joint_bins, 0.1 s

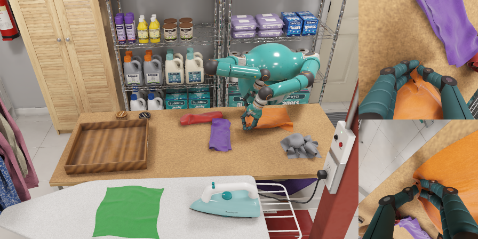R joints 134 68 -87 133 108 -98 34, 365 -187 26, -1 -32 -95, 54 80 -27, 0, tips 0 -5 142, 12 9 145, -12 7 144. L joints 131 11 -79 46 -70 73 -72, 554 -227 25, -2 -37 -93, -68 -68 29, 0, tips 0 5 142, 12 -6 144, -12 -7 145. Torso joints 333. Base. Camera 1974 -479 1102, -81 -7 -58, -4 100 -5

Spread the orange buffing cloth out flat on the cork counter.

128 128 128 128 128 128 128 0 128 119 131 128 136 130 128 136 130 128 128 128 127 128 128 128 0 128 138 131 128 120 130 128 120 130 128 128 128 128
